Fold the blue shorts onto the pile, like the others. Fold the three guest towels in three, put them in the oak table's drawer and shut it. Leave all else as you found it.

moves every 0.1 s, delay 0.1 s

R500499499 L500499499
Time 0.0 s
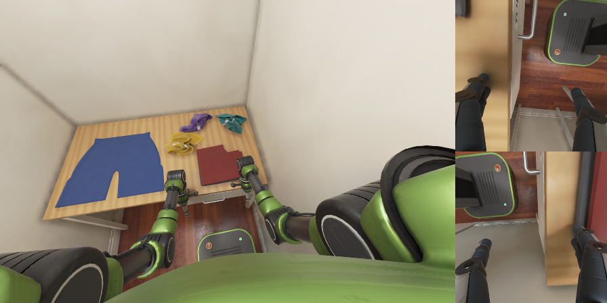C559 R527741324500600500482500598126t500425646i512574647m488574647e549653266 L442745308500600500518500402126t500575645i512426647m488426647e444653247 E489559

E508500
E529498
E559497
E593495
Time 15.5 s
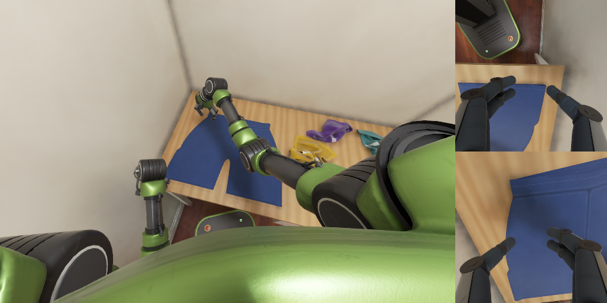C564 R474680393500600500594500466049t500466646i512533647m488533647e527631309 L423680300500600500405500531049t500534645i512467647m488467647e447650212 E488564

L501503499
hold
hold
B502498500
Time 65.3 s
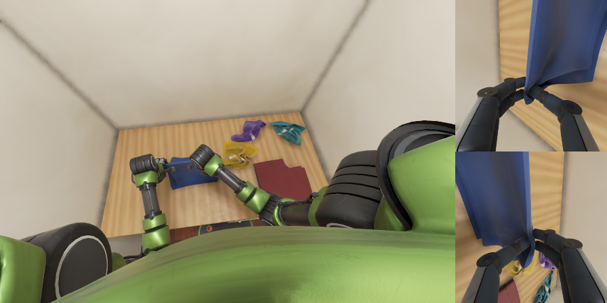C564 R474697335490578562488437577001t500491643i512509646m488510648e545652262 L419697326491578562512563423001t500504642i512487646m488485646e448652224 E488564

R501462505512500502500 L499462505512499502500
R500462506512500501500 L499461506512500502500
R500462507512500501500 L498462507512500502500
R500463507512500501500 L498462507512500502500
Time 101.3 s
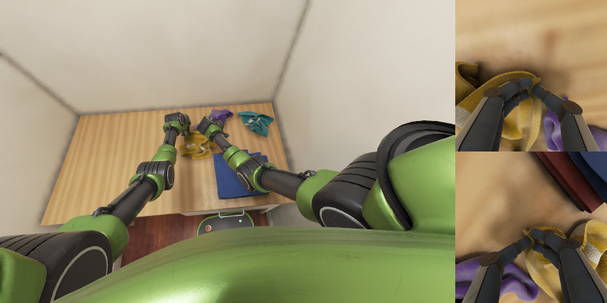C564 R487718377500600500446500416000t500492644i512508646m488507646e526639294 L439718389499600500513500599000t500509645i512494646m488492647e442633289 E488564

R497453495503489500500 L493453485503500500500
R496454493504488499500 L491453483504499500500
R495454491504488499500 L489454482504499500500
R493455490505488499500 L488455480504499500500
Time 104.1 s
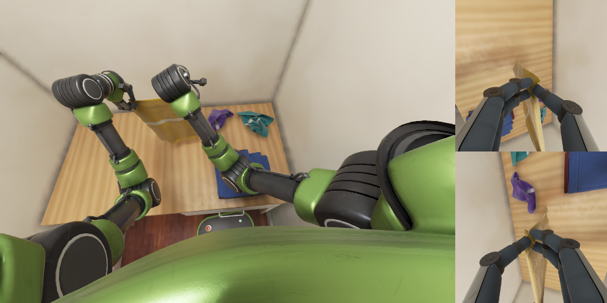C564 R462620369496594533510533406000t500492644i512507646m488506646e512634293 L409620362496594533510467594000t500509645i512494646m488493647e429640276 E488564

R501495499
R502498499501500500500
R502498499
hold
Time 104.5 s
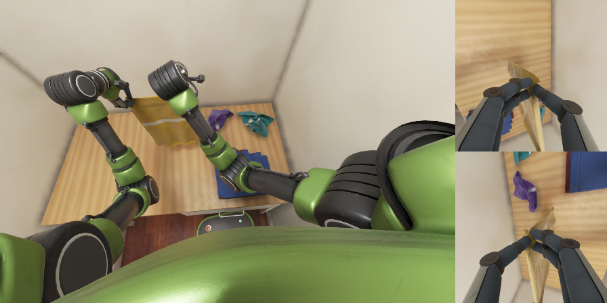C564 R461618368496594534511534407000t500492644i512507646m488506646e511633293 L408618362496594534510467594000t500509645i512494646m488493647e428639277 E488564

hold
hold
hold
hold
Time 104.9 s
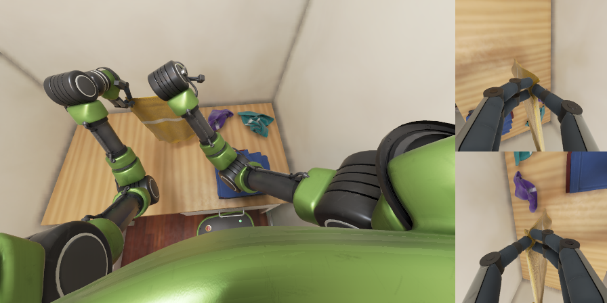C564 R461618368496594534511534407000t500492644i512507646m488506646e511633293 L408618362496594534510467594000t500509645i512494646m488493647e428639277 E488564

hold
hold
hold
hold
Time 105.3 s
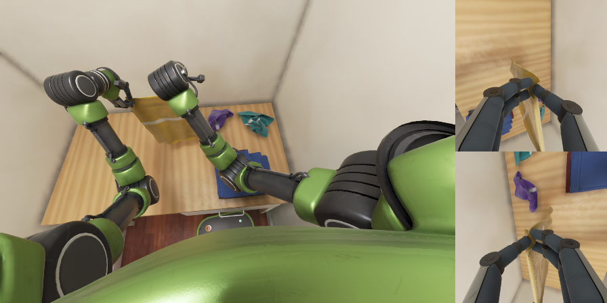C564 R461618368496594534511534407000t500492644i512507646m488506646e511633293 L408618362496594534510467594000t500509645i512494646m488493647e428639277 E488564

hold
hold
hold
hold
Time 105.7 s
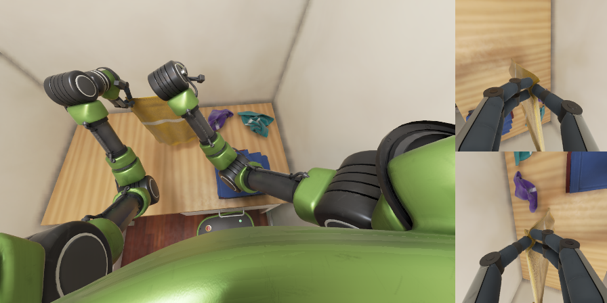C564 R461618368496594534511534407000t500492644i512507646m488506646e511633293 L408618362496594534510467594000t500509645i512494646m488493647e428639277 E488564

hold
hold
hold
hold
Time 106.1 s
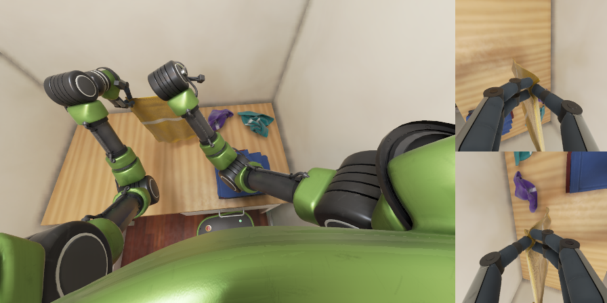C564 R461618368496594534511534407000t500492644i512507646m488506646e511633293 L408618362496594534510467594000t500509645i512494646m488493647e428639277 E488564

hold
hold
hold
hold
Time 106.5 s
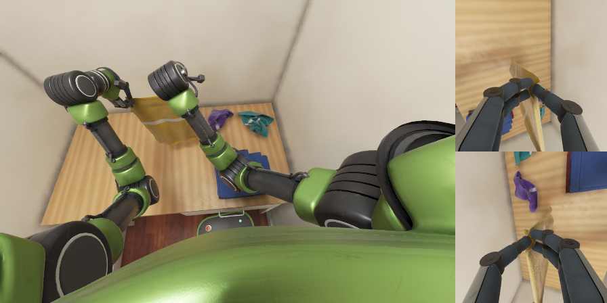C564 R461618368496594534511534407000t500492644i512507646m488506646e511633293 L408618362496594534510467594000t500509645i512494646m488493647e428639277 E488564

hold
hold
hold
hold
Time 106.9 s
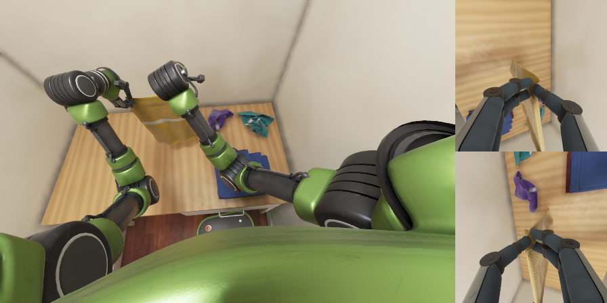C564 R461618368496594534511534407000t500492644i512507646m488506646e511633293 L408618362496594534510467594000t500509645i512494646m488493647e428639277 E488564

hold
hold
hold
hold
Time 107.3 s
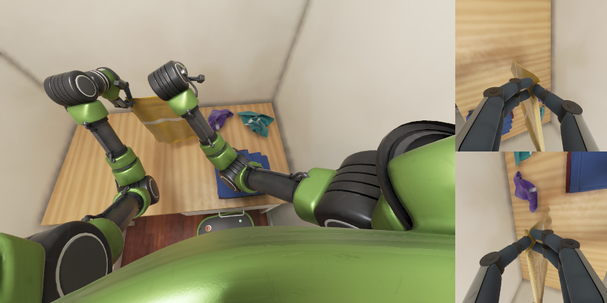C564 R461618368496594534511534407000t500492644i512507646m488506646e511633293 L408618362496594534510467594000t500509645i512494646m488493647e428639277 E488564

hold
hold
hold
hold
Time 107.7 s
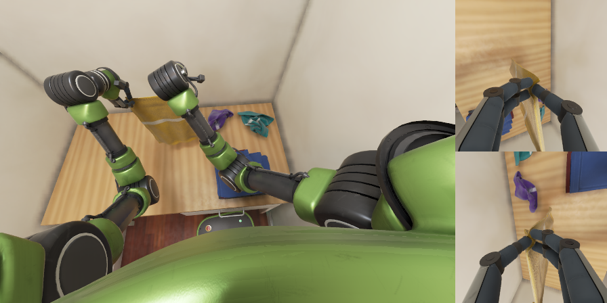C564 R461618368496594534511534407000t500492644i512507646m488506646e511633293 L408618362496594534510467594000t500509645i512494646m488493647e428639277 E488564

hold
hold
hold
hold
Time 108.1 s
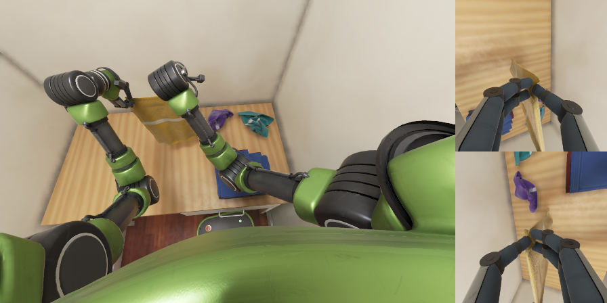C564 R461618368496594534511534407000t500492644i512507646m488506646e511633293 L408618362496594534510467594000t500509645i512494646m488493647e428639277 E488564

hold
hold
hold
hold
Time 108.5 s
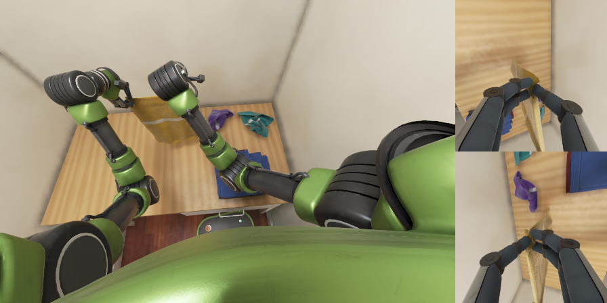C564 R461618368496594534511534407000t500492644i512507646m488506646e511633293 L408618362496594534510467594000t500509645i512494646m488493647e428639277 E488564

hold
hold
hold
hold
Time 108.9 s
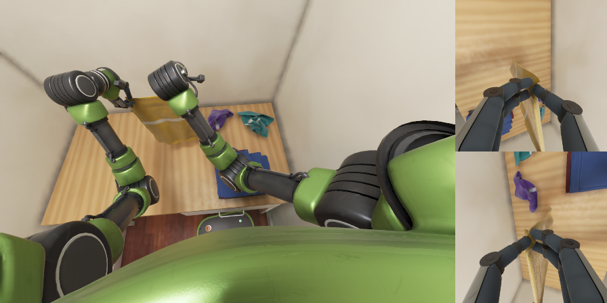C564 R461618368496594534511534407000t500492644i512507646m488506646e511633293 L408618362496594534510467594000t500509645i512494646m488493647e428639277 E488564

hold
hold
hold
hold
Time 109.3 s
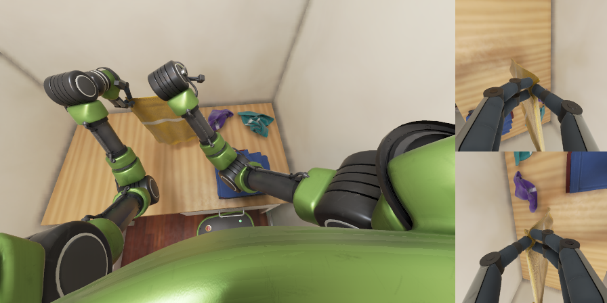C564 R461618368496594534511534407000t500492644i512507646m488506646e511633293 L408618362496594534510467594000t500509645i512494646m488493647e428639277 E488564

hold
R502503499 L502502499
R502507498 L502507498
R502515497499500500500 L502515497499500500500
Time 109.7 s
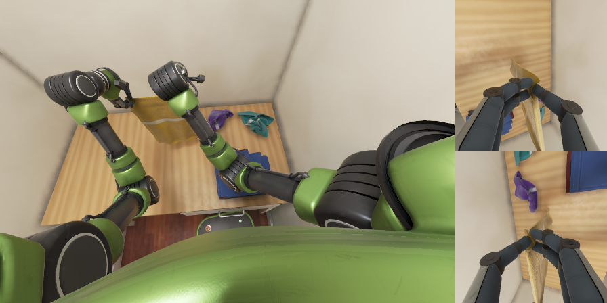C564 R461618368496594534511534407000t500492644i512507646m488506646e511634293 L408618362496594534510467594000t500509645i512494646m488493647e428640277 E488564

R502522495498500500500 L502522495498500500500
R502531491497500500500 L502531491497500500500
R503537488497500500500 L502537488497500500500
R503539484497500499500 L503539483497500500500
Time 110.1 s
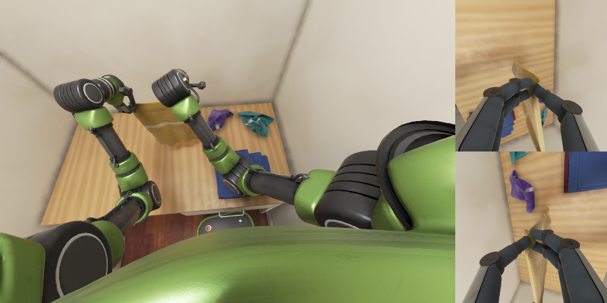C564 R461627366496595531511532406000t500492644i512507646m488506646e514637289 L408627360496595531510469595000t500509645i512494646m488493647e430643271 E488564

R504538480497500499500 L504537480497500500500
R505534475497500499500 L504534475497500500500
R505531470497500500500 L505530471497500500500
R506528465496500500500 L505527465497500500500
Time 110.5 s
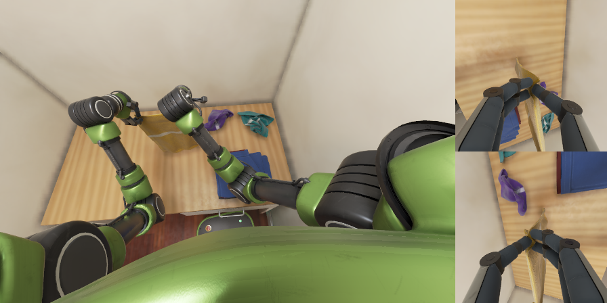C564 R462639360497596528511529405000t500492644i512507646m488506646e520642283 L409639353496596528510472596000t500509645i512494646m488493647e434647261 E488564

R506526461496500500500 L506525461496500500500
R507525459496499500500 L506525459496500500500
R507525459496500500500 L506526459496500499500
R507526461496500499500 L506526460496500499500
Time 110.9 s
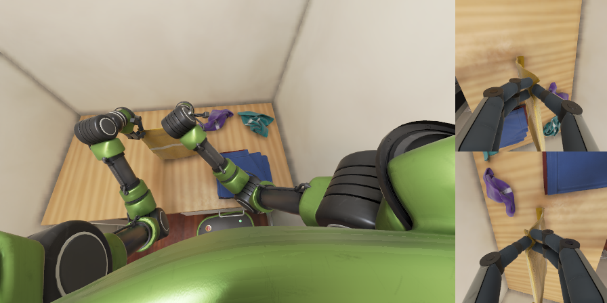C564 R464647348497597524512525404000t500492644i512507646m488506646e526646275 L411647341497597524510476597000t500509645i512494646m488493647e438651249 E488564

R506527462496500499500 L505526461496500499500
R506528463496500499500 L506527462496500500500
R506528462496500500500 L506527463496500500500
R506527463496500500500 L505528463496500500500
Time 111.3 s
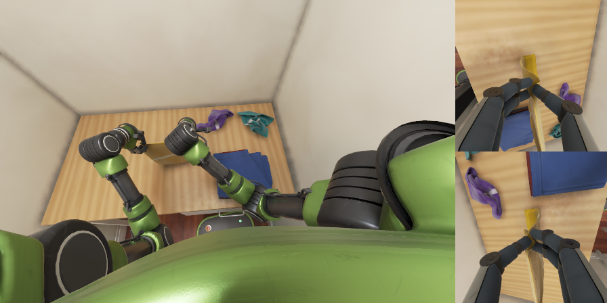C564 R465656336498598520512520403000t500492644i512507646m488506646e532649269 L412656329497598520509480598000t500509645i512494646m488493647e444652236 E488564

R506527463496500500500 L505528463496500500500
R506528463496500499500 L505528463496500499500
R506528463496500499500 L506528463496500499500
R505528463496500499500 L506528463496500499500
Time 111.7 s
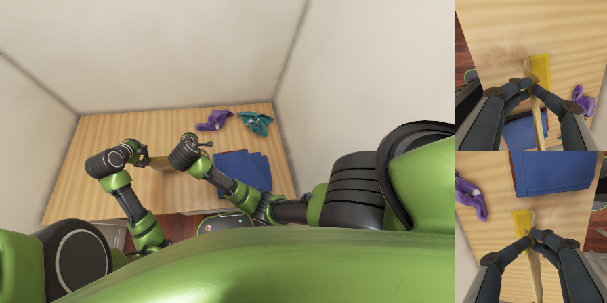C564 R466665324498599516512516402000t500493644i512507646m488506646e539651263 L413665318498599516509484598000t500509645i512494646m488493647e450652224 E488564

R505528463495500500500 L505528463495500500500
R506529463495500500500 L505528463495500500500
R506528463495500500500 L505527463495500500500
R506528463495500499500 L505523469
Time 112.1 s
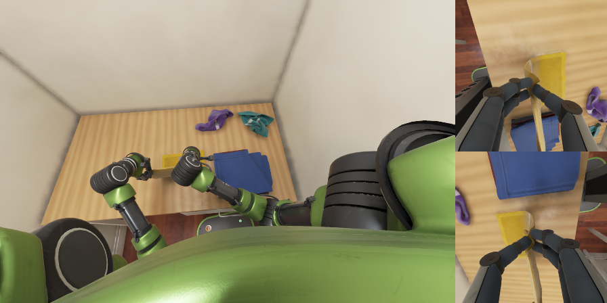C564 R468674313498599511512512401000t500493644i512507646m488506646e545652259 L414674307499599511509489599000t500509645i512494646m488493647e457650214 E488564

R506527465495500499500 L504515479
R504519474 L502507489
R503511485 L501502496499500500500
hold
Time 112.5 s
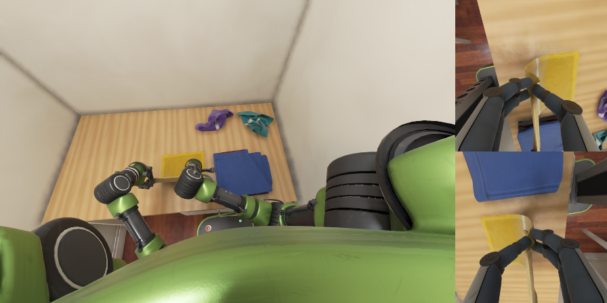C564 R469681304499600508512508401000t500493644i512507646m488506646e549652258 L415678302499600510509491599000t500509645i512494646m488493647e461648210 E488564

hold
hold
hold
hold
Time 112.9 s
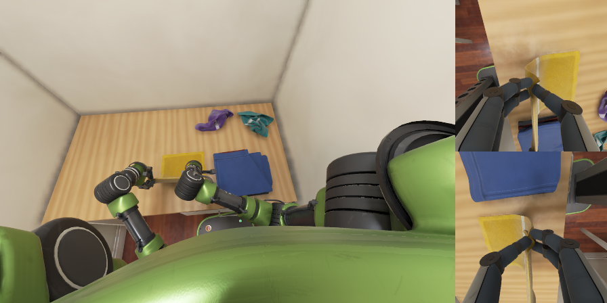C564 R469681304499600507512507401000t500493644i512507646m488506646e550652257 L415678302499600509509491599000t500509645i512494646m488493647e461648210 E488564

hold
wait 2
B494501500
B480503500
B465505500
